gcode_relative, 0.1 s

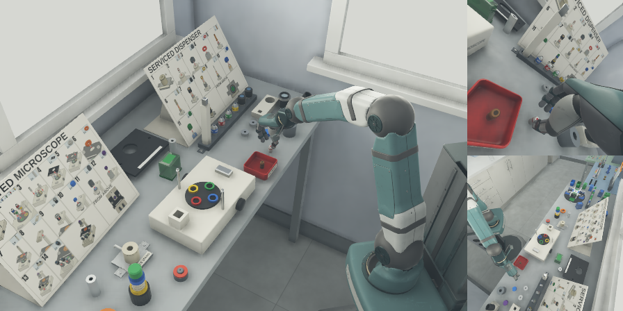R 263 -514 900, -8 -8 -99, 48 -88 3, 28, tips 15 26 125, 24 68 125, 6 69 125. Base. Camera 586 627 1930, -13 -72 -68, -99 17 1

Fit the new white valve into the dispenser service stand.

G91 G1 X-1.6 Y-0.3 Z-1.1
